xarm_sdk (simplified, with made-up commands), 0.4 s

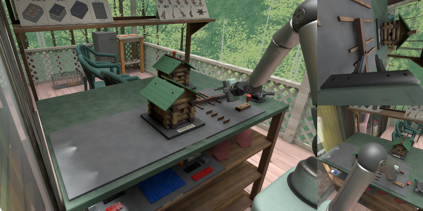R 618 -191 75, 88 -4 -47, 46 -5 88, 30. Camera -55 643 504, 75 -50 -44, -55 -83 0
arm.set_servo_cartesian([618.2, -191.2, 74.8, 117.8, -1.5, 86.7])
arm.set_gripper_position(231)

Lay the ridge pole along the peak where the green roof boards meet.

arm.set_servo_cartesian([625.3, -193.9, 83.3, 130.2, -1.4, 86.0])
